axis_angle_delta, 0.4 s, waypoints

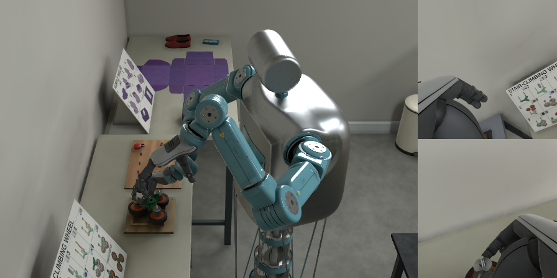R 468 -220 76, 63 39 -67, 53 -85 0, 8, tips 13 33 123, 15 67 126, 7 45 63. L 464 328 592, 0 0 -100, -100 0 0, 96, tips 15 12 123, 21 -106 124, 4 -106 125. Base. Camera 668 1327 1437, -24 -78 -58, -96 29 0

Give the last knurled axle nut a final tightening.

right position: 0.2 -0.2 0.0; rotation: -0.20 -0.23 -0.95 0.9; gripper: 0.0; thumb: 0.0 0.0 0.0; index: 0.0 0.1 0.0; middle: 0.0 0.0 0.0
left position: 0.0 -0.1 0.0
base: 0.0 0.0 0.0
